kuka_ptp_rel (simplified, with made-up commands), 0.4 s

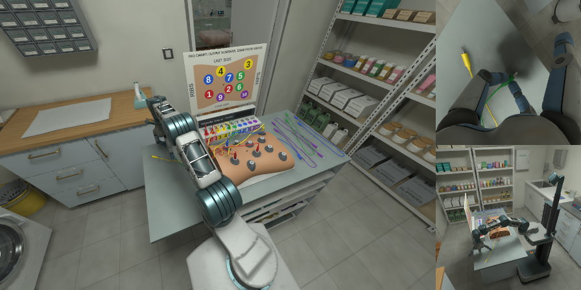R joints -17 5 55 51 -1 73 99, 730 153 919, 0 0 -100, 4 -100 0, 6, tips 0 -12 158, 113 0 147, 0 13 158, -111 0 148. Torso joints 596. Base. Camera 16 132 1570, 65 -27 -71, -38 -93 0

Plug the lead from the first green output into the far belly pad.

PTP_REL {A1 -3.34, A2 -4.79, A3 -9.19, A4 16.57, A5 0.31, A6 -6.94, A7 -16.69}
GRIP(0.0)
